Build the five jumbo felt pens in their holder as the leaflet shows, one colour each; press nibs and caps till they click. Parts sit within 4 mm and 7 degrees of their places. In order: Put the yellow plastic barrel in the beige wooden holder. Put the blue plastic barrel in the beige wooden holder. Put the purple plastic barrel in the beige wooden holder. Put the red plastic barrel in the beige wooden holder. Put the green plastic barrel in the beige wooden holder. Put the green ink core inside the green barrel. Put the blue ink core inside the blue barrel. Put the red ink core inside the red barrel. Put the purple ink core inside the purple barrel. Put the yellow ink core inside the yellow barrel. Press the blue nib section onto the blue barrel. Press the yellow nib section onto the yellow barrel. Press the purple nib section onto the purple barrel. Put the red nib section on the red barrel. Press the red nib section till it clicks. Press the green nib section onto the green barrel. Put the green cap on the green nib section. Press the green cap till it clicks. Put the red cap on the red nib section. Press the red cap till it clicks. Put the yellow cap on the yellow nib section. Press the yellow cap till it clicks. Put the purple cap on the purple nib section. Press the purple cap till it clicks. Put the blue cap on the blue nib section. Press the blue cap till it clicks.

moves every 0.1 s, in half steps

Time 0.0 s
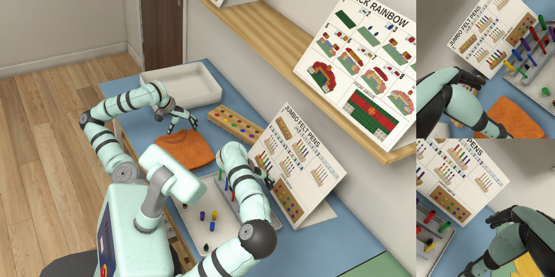C543 R550752467500600500596500526081t513490603i518589604m503590605e538703386 L489756539500600500404500474081t513510603i518411604m503410605e404751541

R498496497 L498496497
R496490497 L496490497
R495478496e488478500 L496478497e491474496
R494464497501500497500e479458500 L495466496501500497500e485452494
R493450495e477446499 L493452495e485442497
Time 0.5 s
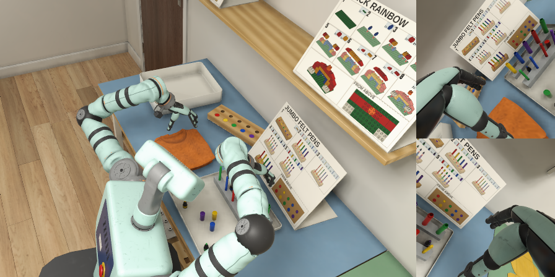C543 R549746467501600500596499526081t513490603i518589604m503590605e535698385 L488750539501600500404501474081t513510603i518411604m503410605e403746540

R494446497e477446499 L493444495e491436500
R499446498e479450500 L498446497e497438504
R503452496e482454501 L502452499e497446504
R503462496e487458501 L502460499e497452504
R501460497e485458502 L501458497e497454504
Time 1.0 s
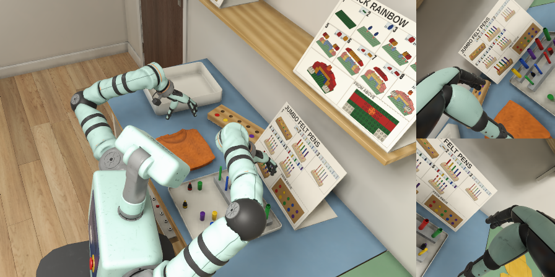C543 R549732466501600500596499526081t513490603i518589604m503590605e529684385 L488737539501600500404501474081t513510603i518411604m503410605e401730541

R499458498e485458502 L498456497e497454504
R498460497e488460502 L498458497e497456504
R499460498e488460502 L500458496e500454504
R501460497e489460504 L501458497e500456504
R503462496e489460504 L502460499e503456505
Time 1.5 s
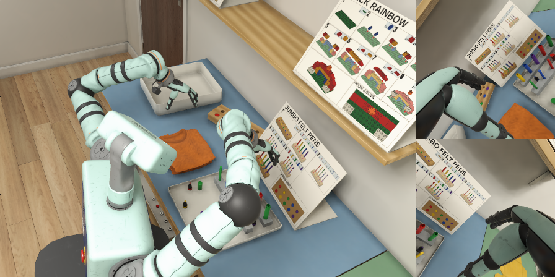C543 R549721466501600500596499526081t513490603i518589604m503590605e525672385 L488726539501600500404501474081t513510603i518411604m503410605e400717542

R502468499e489462504 L502466499501500502500e500460504
R502480499501500502500e494472506 L501476497e500470504
Re497488504 L501490497e502490503
R501498497 Le504502503
hold
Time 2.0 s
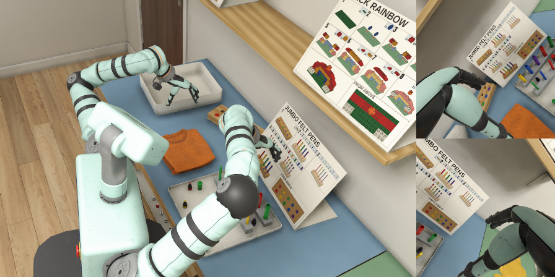C543 R550719467500600500596500526081t513490603i518589604m503590605e524666385 L489723539500600500404500474081t513510603i518411604m503410605e401711543

hold
hold
hold
B497503495
B491509486
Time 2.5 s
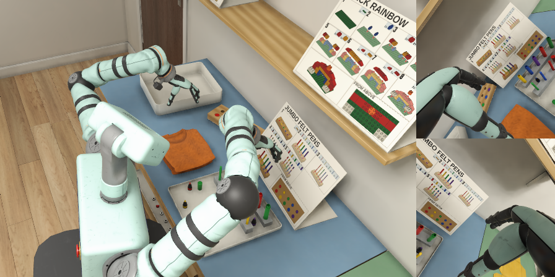C543 R550719466500600500597500525081t513490603i518589604m503590605e523665385 L490722539500600500403500475081t513510603i518411604m503410605e401711543

B485515476
B479521467
B474528458
B469533450
B465538443
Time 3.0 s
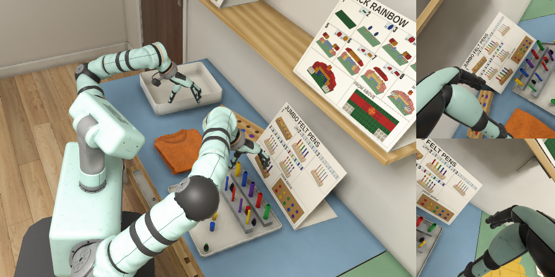C543 R538718460500600500600500510081t513490603i518589604m503590605e502665384 L491722542500600500400500490081t513510603i518411604m503410605e403711558

B462542436
B459545431
B457548428
B456550426
B455551424
